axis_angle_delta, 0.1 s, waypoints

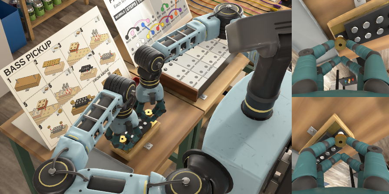R 382 -64 76, -9 8 -99, -67 -74 0, 18, tips 18 -16 130, 19 18 131, -19 7 127, -19 -5 127. L 377 67 75, -7 3 -100, -40 -92 0, 19, tips 19 17 130, 19 -18 131, -19 -5 127, -19 7 127. Base. Camera -73 584 1016, 40 -55 -73, -80 -60 1

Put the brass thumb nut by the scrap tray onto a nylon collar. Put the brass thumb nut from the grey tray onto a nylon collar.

right position: 0.6 0.4 0.0; rotation: 0.02 0.02 -1.00 24.2; gripper: 0.4; thumb: 0.0 1.3 -0.5; index: 0.0 -1.9 -0.8; middle: 0.0 -0.8 -0.4; ring: 0.0 0.7 -0.4
left position: 0.5 0.6 0.0; rotation: -0.02 -0.02 -1.00 24.3; gripper: 0.4; thumb: 0.0 -1.3 -0.5; index: 0.0 2.1 -0.9; middle: 0.0 0.8 -0.4; ring: 0.0 -0.8 -0.4
base: 0.0 -0.1 0.0
